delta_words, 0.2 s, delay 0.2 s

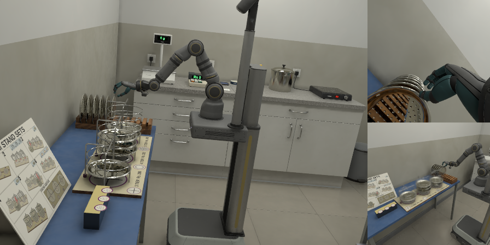R -331 478 2041, -68 74 1, -73 -67 -9, 15, tips 13 26 105, 18 53 105, 4 53 105. Base. Camera 1511, 3 29 96, 99 -10 0

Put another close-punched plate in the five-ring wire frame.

R left 2 down 11 away 14 tipnear 4 cw 2 tipleft 1 close 1t499500500i500499500m500499500 B500500500
